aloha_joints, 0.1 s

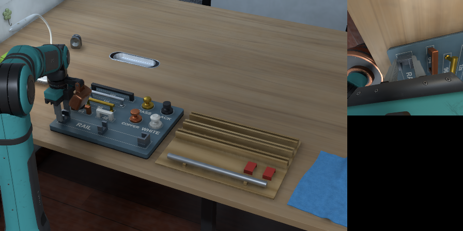R joints -17 4 113 0 63 116, 632 169 798, 0 0 -100, 99 -16 0, 35. Camera -801 -661 1935, 78 24 -58, 28 -96 -2
[-0.288, 0.064, 1.974, -0.001, 1.099, 2.021, 0.32]

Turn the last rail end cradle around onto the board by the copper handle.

[-0.289, 0.066, 1.980, -0.005, 1.092, 2.024, 0.23]
